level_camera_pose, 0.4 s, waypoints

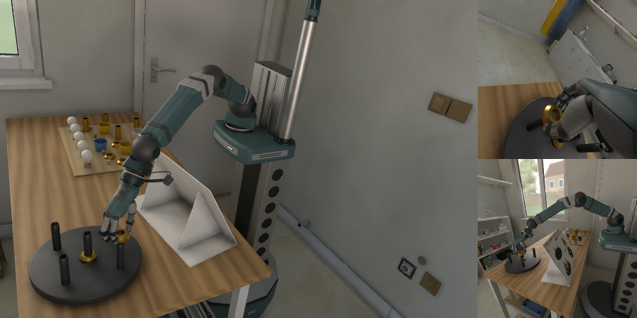R -226 647 768, 0 100 0, -43 0 -90, 40, tips 15 18 124, 21 73 125, 4 74 125. Base. Camera 796, 6 44 89, 99 -14 0
R444662442500600500457500410040t500500500i500500500m500500500 B500500500

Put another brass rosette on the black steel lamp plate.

R444670442500600500457500410026t501515497i500490498m500495499
